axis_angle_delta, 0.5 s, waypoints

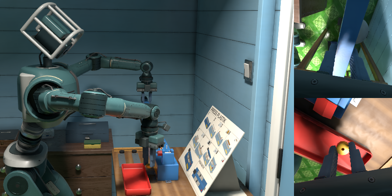R 440 -287 893, 0 0 -100, 68 -73 0, 22. L 519 405 973, 0 -1 -100, 100 -1 0, 25. Base. Camera 230 -1763 1477, 13 97 -21, 99 -13 2

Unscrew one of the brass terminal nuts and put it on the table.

right position: 3.7 -3.5 -6.3; rotation: 0.00 0.00 -1.00 42.7; gripper: 0.0
left position: 0.0 0.0 0.0; gripper: 0.0
base: 0.0 0.0 0.0
